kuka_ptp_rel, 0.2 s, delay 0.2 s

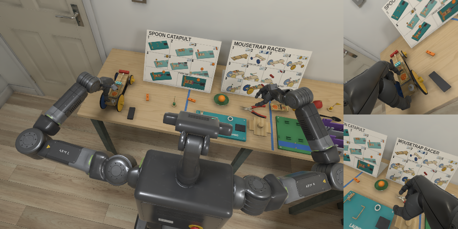R joints 74 67 -45 107 83 -73 44, 516 -278 209, 0 41 -91, 100 0 0, 19, tips 15 23 124, 15 71 126, 6 43 74, -10 41 66, -22 40 59. L joints 124 89 -109 110 80 -64 23, 458 442 141, -1 0 -100, -100 1 1, 44, tips 18 -9 123, 14 -91 125, 7 -44 74, -10 -40 66, -21 -39 60. Torso joints 217. Base. Camera -185 18 1023, 55 9 -83, 19 -98 2

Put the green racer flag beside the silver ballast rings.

R: GRIP(18.8)
L: GRIP(72.0)
L: SET_thumb({thumb_x -0.9, thumb_y 1.8, thumb_z -0.2})
